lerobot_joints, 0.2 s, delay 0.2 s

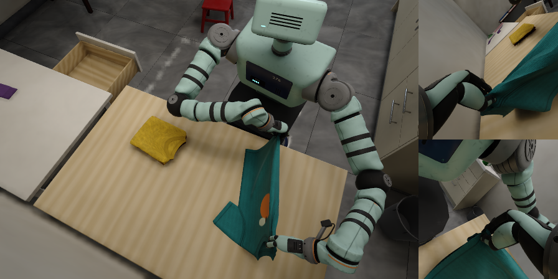R joints 84 19 -58 118 107 -77 16, 257 140 187, -6 12 -99, -44 89 13, 0, tips 15 37 102, 18 49 105, 7 47 104. L joints 55 63 -17 78 130 -91 -22, 596 309 186, 10 -19 -98, -44 87 -21, 0, tips 14 -36 102, 17 -49 105, 3 -46 104. Torso joints 179. Base. Camera 739 179 995, -36 -27 -89, -57 82 -2
{"right_j1.pos": 83.8, "right_j2.pos": 19.0, "right_j3.pos": -57.9, "right_j4.pos": 118.0, "right_j5.pos": 106.7, "right_j6.pos": -77.3, "right_j7.pos": 15.5, "right_grip.pos": 0, "right_thumb_x.pos": 14.8, "right_thumb_y.pos": 36.6, "right_thumb_z.pos": 102.2, "right_index_x.pos": 18.1, "right_index_y.pos": 48.7, "right_index_z.pos": 104.8, "right_middle_x.pos": 7.5, "right_middle_y.pos": 46.9, "right_middle_z.pos": 104.4, "left_j1.pos": 55.0, "left_j2.pos": 62.6, "left_j3.pos": -17.5, "left_j4.pos": 77.5, "left_j5.pos": 130.3, "left_j6.pos": -90.7, "left_j7.pos": -21.7, "left_grip.pos": 0, "left_thumb_x.pos": 14.4, "left_thumb_y.pos": -35.7, "left_thumb_z.pos": 102.4, "left_index_x.pos": 17.4, "left_index_y.pos": -49.1, "left_index_z.pos": 105.1, "left_middle_x.pos": 2.5, "left_middle_y.pos": -46.2, "left_middle_z.pos": 103.8, "t1.pos": 179.4, "forward.pos": 0.0, "left.pos": 0.0, "turn_left.pos": 0.0}

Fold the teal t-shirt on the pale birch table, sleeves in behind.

{"right_j1.pos": 86.5, "right_j2.pos": 20.6, "right_j3.pos": -52.7, "right_j4.pos": 117.6, "right_j5.pos": 117.1, "right_j6.pos": -79.7, "right_j7.pos": 11.5, "right_grip.pos": 0, "right_thumb_x.pos": 18.7, "right_thumb_y.pos": 67.6, "right_thumb_z.pos": 81.0, "right_index_x.pos": 16.3, "right_index_y.pos": 23.7, "right_index_z.pos": 90.9, "right_middle_x.pos": 4.3, "right_middle_y.pos": 35.3, "right_middle_z.pos": 97.9, "left_j1.pos": 51.7, "left_j2.pos": 68.5, "left_j3.pos": -13.0, "left_j4.pos": 82.9, "left_j5.pos": 133.0, "left_j6.pos": -87.7, "left_j7.pos": -17.2, "left_grip.pos": 0, "left_thumb_x.pos": 18.2, "left_thumb_y.pos": -67.6, "left_thumb_z.pos": 81.3, "left_index_x.pos": 16.3, "left_index_y.pos": -22.7, "left_index_z.pos": 90.6, "left_middle_x.pos": 4.0, "left_middle_y.pos": -35.2, "left_middle_z.pos": 98.0, "t1.pos": 179.9, "forward.pos": 0.1, "left.pos": -0.1, "turn_left.pos": 0.0}
